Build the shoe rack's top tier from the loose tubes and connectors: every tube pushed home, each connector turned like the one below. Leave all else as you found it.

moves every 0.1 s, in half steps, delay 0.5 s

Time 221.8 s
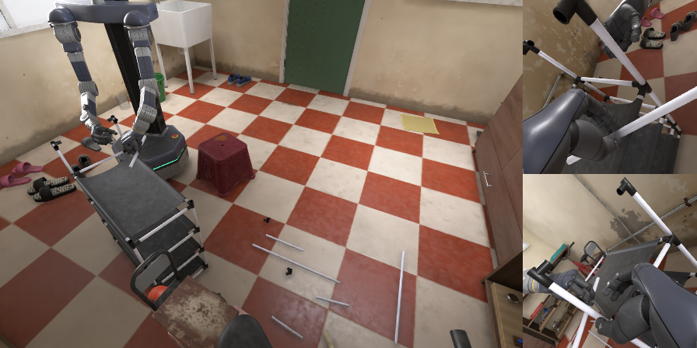C542 R311686524598510484484502401031t515523624i524570625m506569625r490540566l479539560e234673629 L348695504500600500599500514007t515467625i524446626m506445625r490457556l478459551e354646576

R465402489494488531500t500504500i500495500m500495500
R472406490494486533500t500504500i500495500m500495500
R482420493493486534500t500504500i500494500m500495500
R497440497493486534500t500504500i500494500m500495500
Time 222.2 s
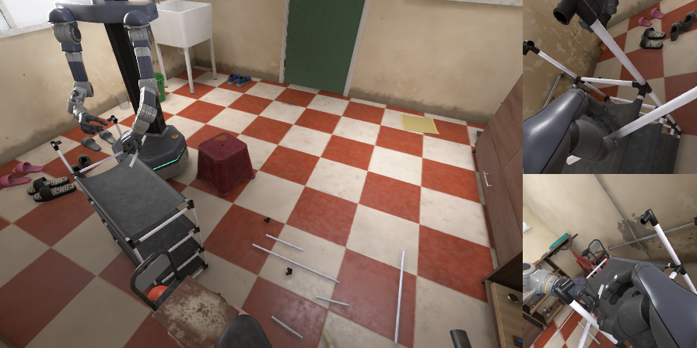C542 R305670523596527492492496400020t515528624i524563626m506563625r490540566l479539560e229672626 L348695504501600500599499514007t515467625i524446626m506445625r490457556l478459551e354646576

R510460498493486534500t500504500i500494500m500495500
R524476501492484532500t500504501m500496500
R533490501492484532500t500504500
R538498501493486534500t500505500
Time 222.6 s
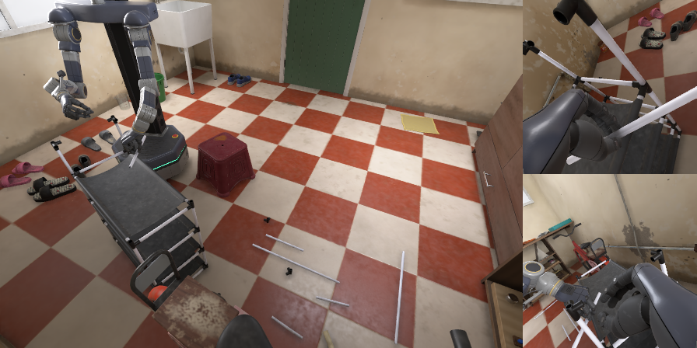C542 R298651520587549498504490401010t515532624i524557626m506557625r490540566l479539560e227668614 L348695504501600500599499514007t515467625i524446626m506445625r490457556l478459551e354646576

R540500502493486534500t500505500
R540500502493486534500t501508497i499496498m499496498r500500499l500500499
R540502502492486532500t502521491i497490495m499490494r500500497l500500498
R540502502492486532500t503527487i496487494m499487492l501500497
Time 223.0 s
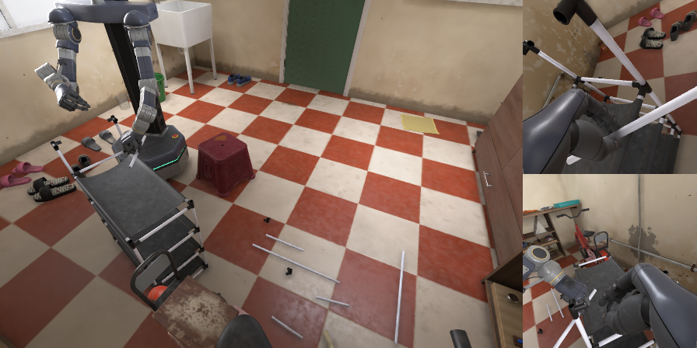C542 R301644520572569504517487402000t515536625i524551626m506551626r490540566l479539560e226661600 L348695504501600500599499514007t515467625i524446626m506445625r490457556l478459551e354646576

R541502504493486534500t502519492i497491496m499491495r500500497
R541502504493486534500t501509497i499495498m500496498r500500497l501501497
R538502503492486532500t501499500i501498500m502501501r500500497
R538502503494486531500i501499500r500500497l500500498
